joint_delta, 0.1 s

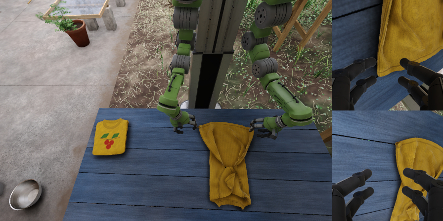R joints 11 -16 84 37 81 -146 -45, 486 -185 949, -6 37 -93, -16 91 37, 53, tips 18 -34 147, 18 34 147, -18 34 147, -18 -34 146. L joints 15 -15 70 40 76 -141 112, 451 212 859, -16 -39 -91, -34 -84 42, 39, tips 19 28 146, 18 -27 147, -18 -28 147, -18 27 147. Torso joints 740. Base. Camera 905 -229 1750, -55 -8 -83, -5 100 -6

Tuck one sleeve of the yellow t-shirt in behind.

R500500500500500500500501t500500500i500500500m500500500r500500500 L498506484503490513489501t500500500i500500500m500500500r500500500 B500500500
